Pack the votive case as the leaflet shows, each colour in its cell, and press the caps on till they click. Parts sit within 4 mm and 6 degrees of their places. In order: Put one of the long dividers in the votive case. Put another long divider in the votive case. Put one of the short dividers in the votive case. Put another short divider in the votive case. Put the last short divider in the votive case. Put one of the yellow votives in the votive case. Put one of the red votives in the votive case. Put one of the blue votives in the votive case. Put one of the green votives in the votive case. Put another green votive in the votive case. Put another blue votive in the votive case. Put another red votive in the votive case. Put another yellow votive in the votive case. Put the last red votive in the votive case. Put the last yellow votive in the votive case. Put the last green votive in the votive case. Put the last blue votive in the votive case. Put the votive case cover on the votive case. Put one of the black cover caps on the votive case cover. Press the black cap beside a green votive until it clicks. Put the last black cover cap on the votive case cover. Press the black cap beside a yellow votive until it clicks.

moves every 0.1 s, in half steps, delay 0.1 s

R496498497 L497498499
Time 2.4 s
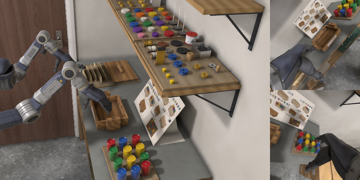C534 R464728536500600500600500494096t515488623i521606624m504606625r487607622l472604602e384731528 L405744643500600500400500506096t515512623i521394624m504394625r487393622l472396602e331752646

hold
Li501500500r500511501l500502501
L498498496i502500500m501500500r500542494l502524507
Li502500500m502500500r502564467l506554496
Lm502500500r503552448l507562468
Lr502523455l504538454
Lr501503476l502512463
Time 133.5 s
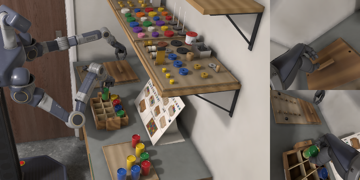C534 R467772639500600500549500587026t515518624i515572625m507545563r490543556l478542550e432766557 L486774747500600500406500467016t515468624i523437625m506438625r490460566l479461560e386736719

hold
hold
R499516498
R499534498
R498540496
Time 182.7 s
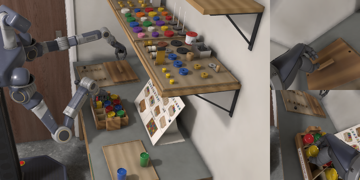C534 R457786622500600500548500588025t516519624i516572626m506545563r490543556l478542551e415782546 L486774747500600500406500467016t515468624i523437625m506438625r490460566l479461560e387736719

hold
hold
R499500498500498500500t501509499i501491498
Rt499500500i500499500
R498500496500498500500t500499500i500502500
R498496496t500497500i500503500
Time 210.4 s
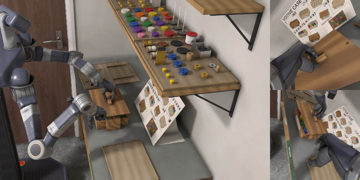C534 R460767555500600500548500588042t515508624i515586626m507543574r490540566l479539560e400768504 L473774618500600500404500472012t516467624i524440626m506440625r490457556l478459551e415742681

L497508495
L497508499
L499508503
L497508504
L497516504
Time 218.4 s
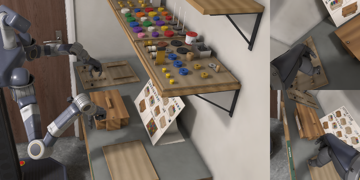C534 R460767555500600500548500588042t515508624i515586626m507543574r490540566l479539560e400768504 L446773685502600502407502464020t515479624i515432625m506456574r490460566l479460559e369750723

L457500605498496501500i500502500e408510511
L459500604498496501500t500496499i500505499m500500498r500500499l500500499e412508506
L459498604500496500500t501491499i501510498m500500497r500500497l500500497e420506500
L457498605500494500500t500500501i500497501m500500501r499500500l500501500e429504496
L456498603i499494501r500500501e437502492
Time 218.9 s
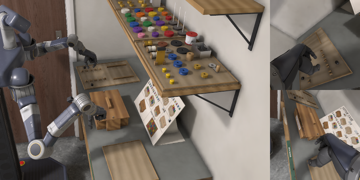C534 R460767555500600500548500588042t515508624i515586626m507543574r490540566l479539560e400768504 L435772713501600501408501460009t516472623i516438624m506457572r490460564l479460558e344753726

L458498602501496502500l500500502e446498493
L459498604501496502500e455496493
L459502604500496500500e462496494
L458512602500494500500e468500493
L460524597e476506491
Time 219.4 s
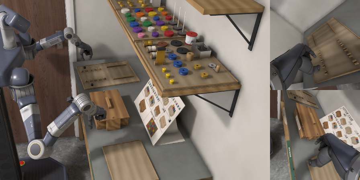C534 R460767555500600500548500588042t515508624i515586626m507543574r490540566l479539560e400767504 L423773742500600500410500457018t515477625i515431625m506457574r490460566l478461560e329753724

L469544575500498500500e482518486
L479564550e489528481
L489580523e493538477
L496582506e497540475
L497552499
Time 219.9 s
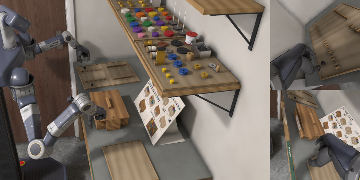C534 R460767555500600500548500588042t515508624i515586626m507543574r490540566l479539560e400767504 L417789757500600500410500455018t515477625i515431625m506457575r490460566l478461560e324758720

hold
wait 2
L499498498
hold
L500498496
L500498496
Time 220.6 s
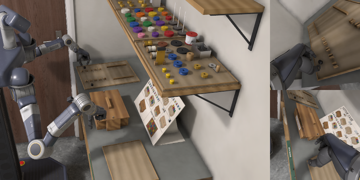C534 R460767555500600500548500588042t515508624i515586626m507543574r490540566l479539560e400767504 L417794757500600500411500455018t515477625i515431625m506457575r490460566l478461560e324762717

hold
hold
L499514498t500493499i500504500
L497526499
L497526499t500494500i500504500
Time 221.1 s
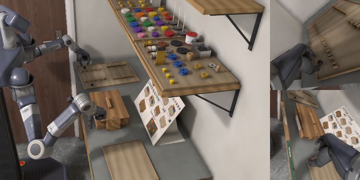C534 R460767555500600500548500588042t515508624i515586626m507543574r490540566l479539560e400767504 L418795756500600500411500455016t515476625i515431625m506457575r490460566l478461560e324762717

L497518499t500496500i500504500
L497510499i500504500
Lt499496500i500504500
Lt500496500i501504500
L499498498t500501500i500501500
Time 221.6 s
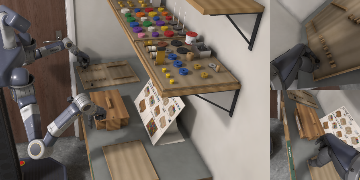C534 R460767555500600500548500588042t515508624i515586626m507543574r490540566l479539560e400767504 L417799756500600500411500455006t515468624i515437625m506457574r490460566l478461560e324765715

Lt501497499i501504499m500500499l501500499
Lt501492497i501508497m500500497r500500497l501500498
Lt501488496i501511496l501500497
L497494499i501510497m500500497r500500497
L497466499m500500497r500500497l501500497
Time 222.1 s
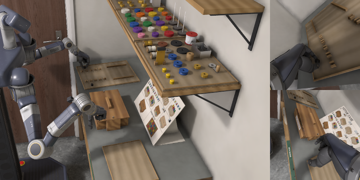C534 R460767555500600500548500588042t515508624i515586626m507543574r490540566l479539560e400767504 L418799756500600500411500455004t515467624i516439625m506456572r490460564l479461558e324765715

L499438498m500500497r500500497
L501424497m500500497r500500497l500500498e502460528
L498424496m500500497r500500497l500500498e502456528
L502424490
L509430476i502511497m500500497r500499498l500499498
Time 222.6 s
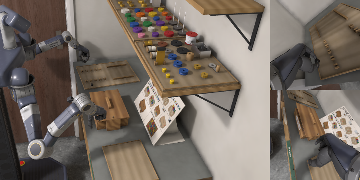C534 R460767555500600500548500588042t515508624i515586626m507543574r490540566l479539560e400768504 L418785756500600501411500455004t515466624i515439625m506456568r490460560l479460554e324757720

L518442454500506500500
L527456432500512500500m500500497r499499498l500499498
L535474415498516501500e524486513
L538488407498520501500e528490511
L539494404500522500500m500499499r500498499l500499499e533498509
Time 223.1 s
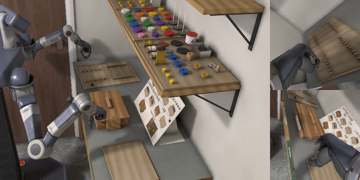C534 R460767555500600500548500588042t515508624i515586626m507543574r490540566l479539560e400767504 L424771742500600500407500462004t515466624i516439625m507456564r490459557l479459552e329751724

L540498402500522500500e539502508
L540500402500522500500e545500507
L540500402500522500500e550496507
L540498403499520498500e555496505
L539498404499520498500e561496502
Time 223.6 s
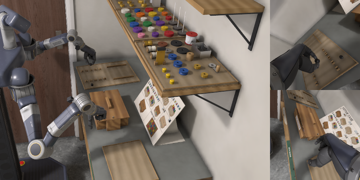C534 R460767555500600500548500588042t515508624i515586626m507543574r490540566l479539560e400767504 L435770715500600501402500482004t515466624i516439625m507455563r490458556l478458551e340751727

L538500402498522501500e565494502
L538500402498522501500e570494498
L540498403499522498500t502491498r500499500e574492493
L540498403499522498500e576492488
L539500404500520500500e579490485
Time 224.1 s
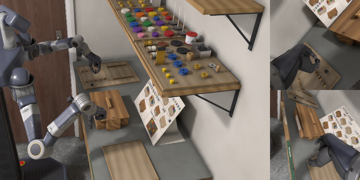C534 R460767555500600500548500588042t515508624i515586626m507543574r490540566l479539560e400767504 L447770689500600500400500502004t515467624i516439625m507455563r490457556l478458551e358749727

L539500404500520500500e579486480
L539498404499522498500
L539498404499522498500
L539500404499522498500
L535500410500520500500e571486459
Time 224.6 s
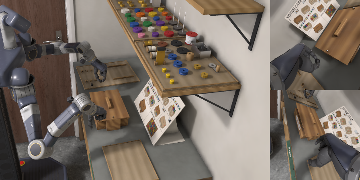C534 R460767555500600500548500588042t515508624i515586626m507543574r490540566l479539560e400767504 L458771663500600500403500522005t516467624i516439625m507455563r490457556l478458551e380746720

L521500446500512500500e542488476
L505498482
hold
hold
hold
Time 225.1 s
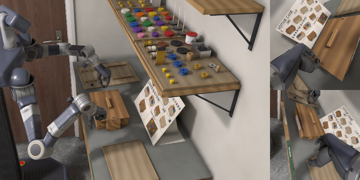C534 R460767555500600500548500588042t515508624i515586626m507543574r490540566l479539560e400767504 L463771650499600501405499532005t516467624i516439625m507455563r490457556l478458551e389744715

hold
L498500501
L497500504
hold
hold
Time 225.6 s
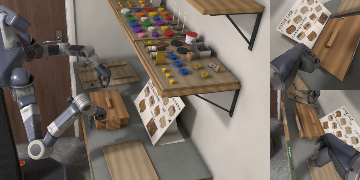C534 R460767555500600500548500588042t515508624i515586626m507543574r490540566l479539560e400767504 L463771651500600500405500531005t516467624i516439625m507455563r490457556l478458551e389744715

hold
L498510501
L498522501
L496528502
L497526504
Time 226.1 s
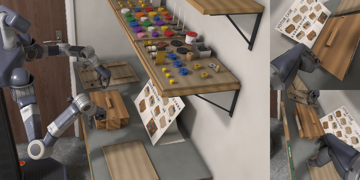C534 R460767555500600500548500588042t515508624i515586626m507543574r490540566l479539560e400767504 L463773651500600500405499531005t516467624i516439625m507455563r490457556l478458551e388745715

L498518501
L498510501
L498506501
L498506501
L498506501
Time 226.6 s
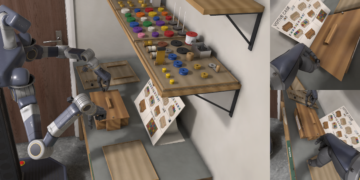C534 R460767555500600500548500588042t515508624i515586626m507543574r490540566l479539560e400767504 L463778651500600500405500531005t516467624i516439625m507455563r490457556l478458551e387748715

L497504499
L497504499
L496504500
hold
L497500499
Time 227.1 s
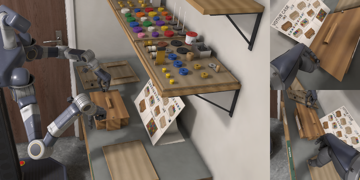C534 R460767555500600500548500588042t515508624i515586626m507543574r490540566l479539560e400767504 L463780651500600500405500531004t516467624i516439625m507455563r490457556l478458551e386749715

hold
hold
Lt501492498i501508498
L498498501500498500500t500497499i500503499
L497496499t500501500i500499500
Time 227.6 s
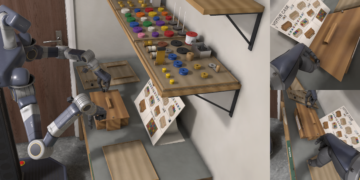C534 R460767555500600500548500588042t515508624i515586626m507543574r490540566l479539560e400768504 L463780651500600500405500531005t516467624i516439625m507455563r490457556l478458551e387749714

L499492498499502498500t500502500i500498500
L499484498t500503500i500497500
L498480501500500500500t500504500i500496500
L498486501t500504500m500502503r500502503l500502504
L498494501t500503500m500502507r500503504l500501503
